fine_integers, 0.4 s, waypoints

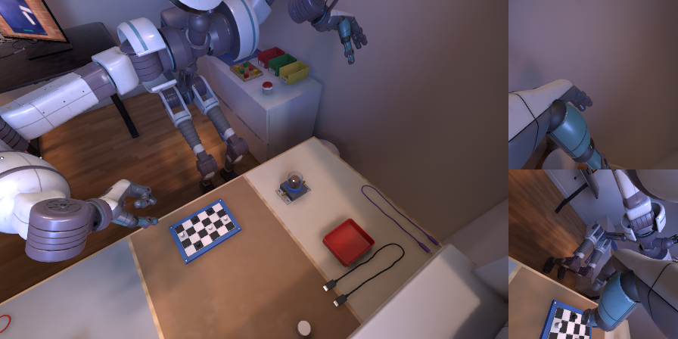R 573 -434 154, 12 44 -89, -94 35 5, 26, tips 21 26 153, 22 90 155, 9 54 93. L 550 399 322, 62 26 -75, 39 -92 0, 119, tips 21 14 152, 30 -130 154, 6 -130 154. Base. Camera 1010 -387 720, -51 36 -78, 61 79 -3
57304,-43381,15395,-15560,22653,4370,2596,2097,2597,15333,2197,9036,15512,874,5429,9261,55003,39949,32163,-27567,-5526,-10522,11900,2138,1350,15194,2992,-12957,15361,575,-13008,15449,0,0,0

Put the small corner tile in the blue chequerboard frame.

57219,-43820,15195,-15615,22691,4313,2633,2109,2568,15335,2185,9066,15514,871,5429,9198,54969,40068,32126,-27560,-5529,-10512,11900,2136,1348,15195,2992,-12954,15362,576,-13005,15449,40,-25,0
